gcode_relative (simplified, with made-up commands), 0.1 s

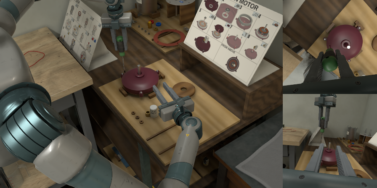R 600 62 201, 16 99 0, 99 -16 -1, 34. L 600 371 238, 3 2 -100, 77 -64 1, 33. Base. Camera 50 -782 1055, 36 66 -66, 84 -54 -8

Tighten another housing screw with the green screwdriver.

T1 G91 G1 X-0.1 Y0.3 Z0.0
T2 G91 G1 X0.2 Y6.3 Z-2.4 A0.3 B-0.1 C10.9 S0.4
